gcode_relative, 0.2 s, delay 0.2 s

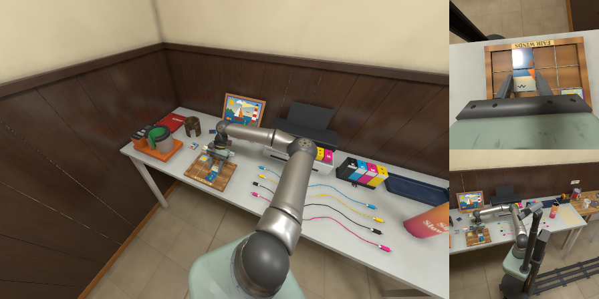R 489 -7 36, -34 36 -87, 73 68 0, 47. Base. Head -21 45. Camera 8 121 679, 66 -25 -71, -36 -93 0

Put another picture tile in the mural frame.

G91 G1 X0.2 Y-0.2 Z-0.3 A0.0 B0.0 C0.0 S38.2
